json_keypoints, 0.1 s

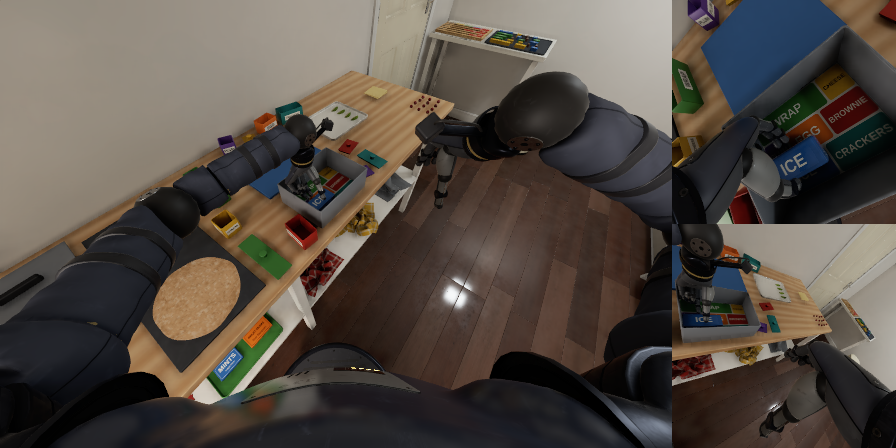R 446 -210 250, 0 0 -100, 100 0 0, 96, tips 15 -12 123, 21 106 124, 4 106 125, -13 107 122, -28 104 102. L 598 40 51, -32 -39 -86, -56 -66 51, 56, tips 15 -11 124, 23 -82 126, 6 -82 125, -10 -40 65, -21 -39 59. Base. Camera 122 -3 571, 57 -3 -82, -5 -100 0
{"right": {"points": [446.2, -209.4, 369.8, 388.1, -209.5, 249.8, 504.1, -209.6, 249.7], "thumb": [14.9, -12.0, 123.1], "index": [21.1, 105.6, 124.2], "middle": [3.9, 106.3, 125.3], "ring": [-12.5, 106.7, 121.6], "little": [-28.2, 104.3, 102.2]}, "left": {"points": [636.6, 86.5, 154.3, 576.5, 14.9, 70.0, 619.1, 65.1, 31.5], "thumb": [14.6, -10.9, 124.3], "index": [23.5, -82.4, 125.6], "middle": [6.1, -82.1, 125.3], "ring": [-9.7, -40.5, 65.3], "little": [-21.1, -38.6, 59.0]}, "base": [0.0, 0.0, 0.000]}

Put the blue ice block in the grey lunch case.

{"right": {"points": [446.0, -209.6, 369.9, 387.9, -209.6, 250.0, 503.9, -209.8, 249.9]}, "left": {"points": [636.5, 86.4, 155.3, 576.4, 14.6, 70.9, 619.4, 65.2, 32.3], "thumb": [14.8, -10.5, 124.2], "index": [23.4, -82.5, 125.6], "middle": [6.0, -82.8, 125.2], "ring": [-9.8, -40.1, 65.7], "little": [-20.7, -38.9, 58.4]}}
